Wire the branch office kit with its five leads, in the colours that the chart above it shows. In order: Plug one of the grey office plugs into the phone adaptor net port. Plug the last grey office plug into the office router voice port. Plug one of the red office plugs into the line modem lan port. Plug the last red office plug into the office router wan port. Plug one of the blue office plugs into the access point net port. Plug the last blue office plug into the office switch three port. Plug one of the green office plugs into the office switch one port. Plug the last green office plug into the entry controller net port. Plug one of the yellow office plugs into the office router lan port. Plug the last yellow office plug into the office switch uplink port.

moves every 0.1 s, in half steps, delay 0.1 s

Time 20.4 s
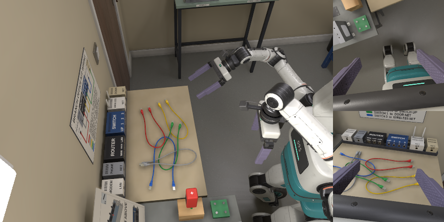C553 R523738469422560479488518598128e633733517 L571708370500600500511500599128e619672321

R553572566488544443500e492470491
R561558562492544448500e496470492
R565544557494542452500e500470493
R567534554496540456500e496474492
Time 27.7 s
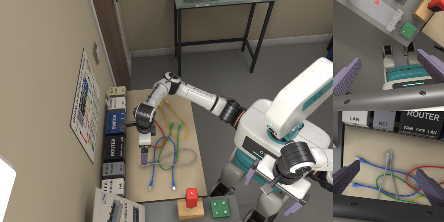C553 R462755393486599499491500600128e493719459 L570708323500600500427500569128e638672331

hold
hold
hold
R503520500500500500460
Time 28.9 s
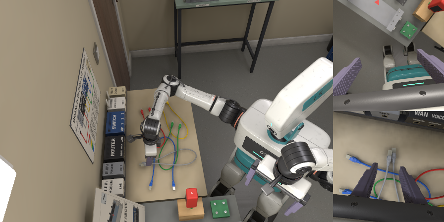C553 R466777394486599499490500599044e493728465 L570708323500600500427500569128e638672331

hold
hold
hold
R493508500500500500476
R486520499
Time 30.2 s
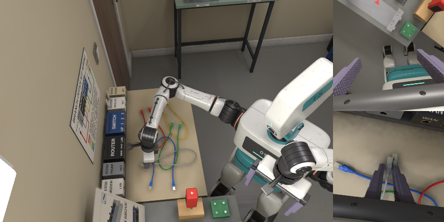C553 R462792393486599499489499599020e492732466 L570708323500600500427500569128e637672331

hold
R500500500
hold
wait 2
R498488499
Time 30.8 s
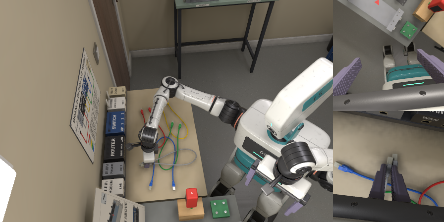C553 R462792393486599499489499599012e492732466 L570708323500600500427500569128e637672331

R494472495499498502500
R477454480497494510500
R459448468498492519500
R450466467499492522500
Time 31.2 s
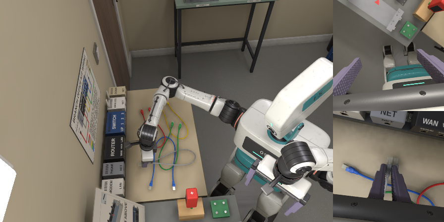C553 R457783390479598497485500599013e492729463 L570708323500600500427500569128e637672331

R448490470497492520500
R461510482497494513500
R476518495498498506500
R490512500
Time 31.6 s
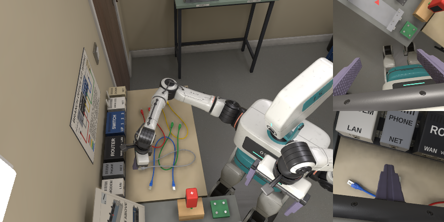C553 R449784385470595495481499598000e491729460 L570708323500600500427500569128e637672331

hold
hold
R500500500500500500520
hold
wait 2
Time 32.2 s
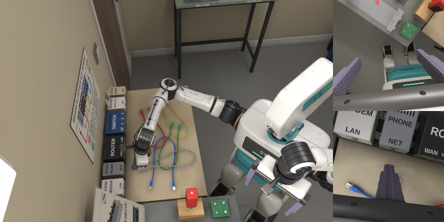C553 R448784385470595495481500598000e491729460 L570708323500600500427500569128e637672331

hold
hold
R503500500501500498500
R515502504500500493500
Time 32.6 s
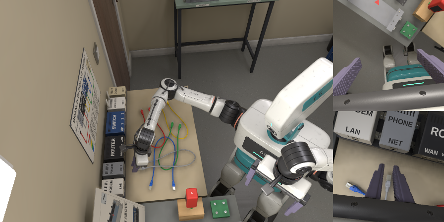C553 R449784385470595495481499598020e491729460 L570708323500600500427500569128e637672331

R528506509503500487500
R542514514503500480500
R547522514504498478500
R534534511502498484500
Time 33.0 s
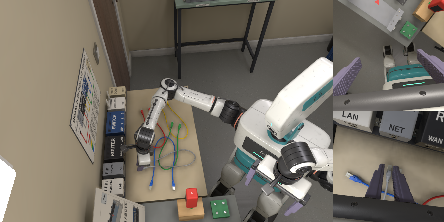C553 R457787388483598497481500598020e491730461 L570708323500600500427500569128e637672331

R516540505500500493500
R506532502
R500518500501500498480
R500508500
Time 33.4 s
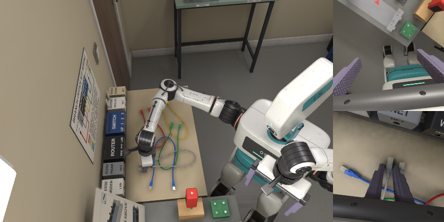C553 R459794389486599497481500598020e491732462 L570708323500600500427500569128e637672331

hold
hold
hold
hold
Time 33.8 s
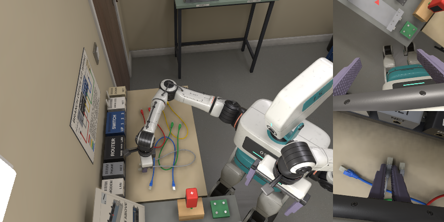C553 R459794389487599498481500598012e491733462 L570708323500600500427500569128e637672331

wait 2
R498488499499500502500
R496474499499500504500
R483454492497500513500
R470444487496502522500
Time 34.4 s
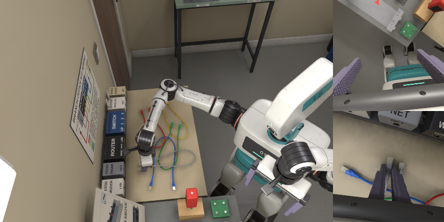C553 R458790388484599497481500598012e491731462 L570708323500600500427500569128e637672331

R463462486496502525500e502484497
R460490487496500522500
R467508490496500515500
R480516497
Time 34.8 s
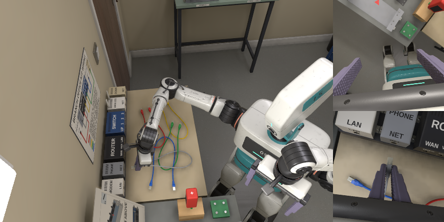C553 R450784385468594494481500598012e491730462 L570708323500600500427500569128e637672331

R490512500500500503500
hold
hold
hold
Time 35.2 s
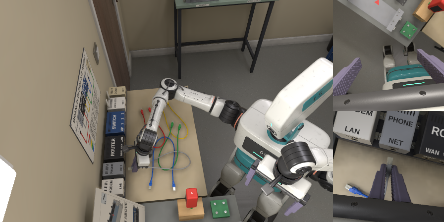C553 R448786385466594494481500598012e491730462 L570708323500600500427500569128e637672331

R488504499499500502500
R477506497
R476506499499500502500
R483504499
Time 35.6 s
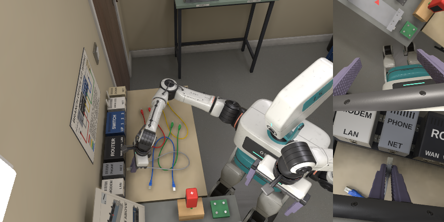C553 R445787385465593493481500598012e491731461 L570708323500600500427500569128e637672331

R490506500
R494508498
R497510500
R498510503
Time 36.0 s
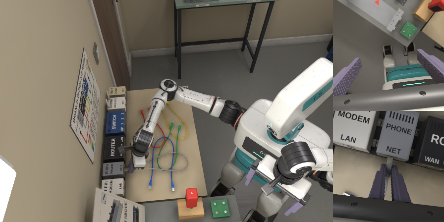C553 R443788385465593493481500598012e490731461 L570708323500600500427500569128e637672331

R497506508498502499500
R497502513501504496500
R496498512503508490500
R496494505505514484500
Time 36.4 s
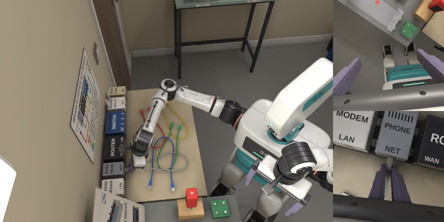C553 R443788385466594493482501598012e490731460 L570708323500600500427500569128e637672331

R491494498505516484500
R486496495503514487500
R491496496500508493500
R494498498
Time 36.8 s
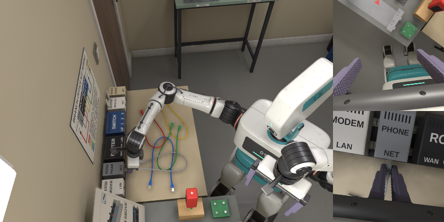C553 R442788385478597498492500600012e489729454 L570708323500600500427500569128e637672331

hold
hold
R493498500
R484498498498500499500
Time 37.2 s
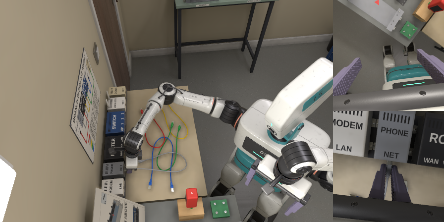C553 R442788385478598498492500600012e489729453 L570708323500600500427500569128e637672331

R474498498500500497500
R471502498500500507500
R474504498498502516500
R476500499498502506500
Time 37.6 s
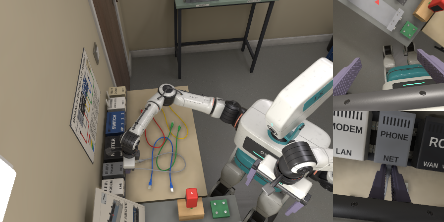C553 R440788385478598498492500600012e489729452 L570708323500600500427500569128e637672331

R478498499499500494500
R486498499e501492496
R494500501e502492507
R500500500
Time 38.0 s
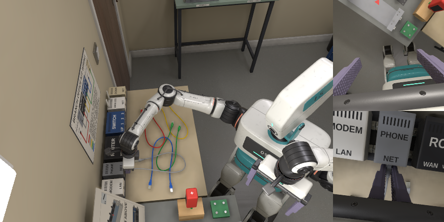C553 R440787385481598499492500600012e489728451 L570708323500600500427500569128e637672331

R504500501499500502500
hold
hold
R502500501
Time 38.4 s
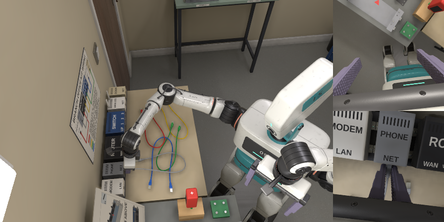C553 R440787385480598498492501600012e489728452 L570708323500600500427500569128e637672331

R500500500500500500510
hold
hold
hold
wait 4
